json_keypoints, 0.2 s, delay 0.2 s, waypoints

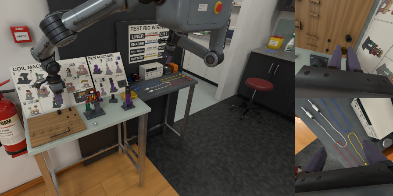R 391 -218 1098, 19 8 -98, 91 -40 14, 94. L 350 584 982, 1 1 -100, 99 12 1, 17. Base. Camera -601 650 1523, 70 -50 -51, -56 -83 5
{"right": {"points": [368.2, -227.0, 1215.7, 338.9, -194.9, 1090.2, 442.1, -240.4, 1106.2]}, "left": {"points": [349.5, 582.9, 1102.5, 368.6, 586.0, 982.6, 331.9, 581.7, 982.4]}, "base": [0.0, 0.0, 0.000]}

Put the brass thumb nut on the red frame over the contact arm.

{"right": {"points": [368.3, -226.9, 1216.2, 339.1, -194.9, 1090.6, 442.3, -240.4, 1106.7]}, "left": {"points": [322.4, 506.8, 1152.5, 330.3, 512.3, 1032.5, 314.2, 500.4, 1032.5]}}
